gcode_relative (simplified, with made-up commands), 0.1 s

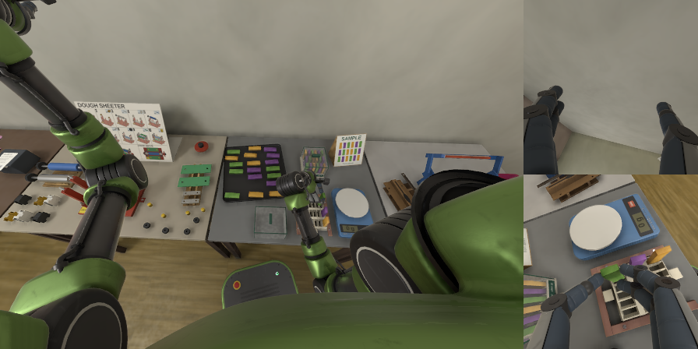R 365 -341 107, -25 -57 -78, -87 49 -8, 19, tips 0 -19 145, 12 21 147, -12 15 145. L 714 346 728, 94 17 28, 26 16 -95, 126, tips 0 75 145, 12 -74 147, -12 -74 147. Base. Head -14 57. Camera 101 -16 781, 53 -13 -84, -24 -97 0

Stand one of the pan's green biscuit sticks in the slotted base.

T1 G91 G1 X-0.2 Y-1.2 Z-0.6 A-0.5 B-0.1 C-0.1 S4.9
T1 M100 (thumb) 0.0 -2.0 0.5
T1 M100 (index) 0.0 1.3 1.2
T1 M100 (middle) 0.0 1.6 0.5
